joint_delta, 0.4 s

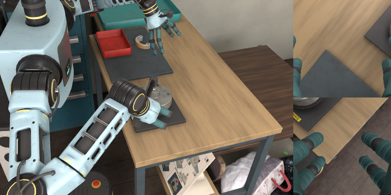R joints -1 72 13 142 -90 74 -97, 384 -195 216, 36 49 -79, 83 -56 4, 47, tips 19 -31 131, 19 32 131, -19 32 131, -19 -32 131. L joints 38 65 -24 127 -110 88 -83, 476 246 208, 45 -19 -87, -60 -79 -14, 112, tips 19 66 131, 19 -66 131, -19 -66 131, -19 66 131. Torso joints 674. Base. Camera 297 -893 887, 7 76 -65, 100 -7 2

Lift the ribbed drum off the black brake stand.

R915330055495344631691501t500499500i500501500m500501500r500499500 L453537484525367500593500i500500500m500500500
